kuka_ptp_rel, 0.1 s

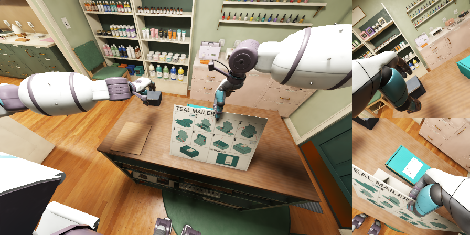R joints 111 41 -104 115 95 -80 71, 521 -74 256, -57 -1 -82, 82 2 -57, 0, tips 21 51 152, 29 68 154, 6 69 154. L joints 82 77 -88 131 23 -56 76, 615 310 221, 35 -1 -94, -94 1 -35, 80, tips 21 -8 153, 30 -108 154, 6 -108 154. Torso joints 562. Base. Head 14 49. Camera 113 19 660, 64 16 -75, 25 -97 0

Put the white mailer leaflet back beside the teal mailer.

R: PTP_REL {A1 -0.10, A2 -0.24, A3 -0.20, A4 -0.55, A5 -0.07, A6 0.21, A7 -0.32}
L: GRIP(80.4)
